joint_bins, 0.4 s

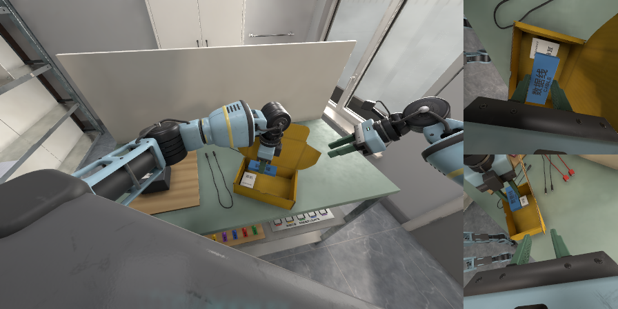R joints 86 37 -64 72 -75 78 -51, 581 -170 1067, 4 64 -77, 99 -14 -6, 39. L joints 86 12 -76 75 -107 98 150, 513 41 976, -2 2 -100, 100 0 -2, 41. Torso joints 499. Base. Camera 115 27 1426, 66 23 -71, 33 -94 0

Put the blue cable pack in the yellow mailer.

128 128 128 128 128 128 128 91 117 107 118 99 117 109 124 90 128 128 128 128
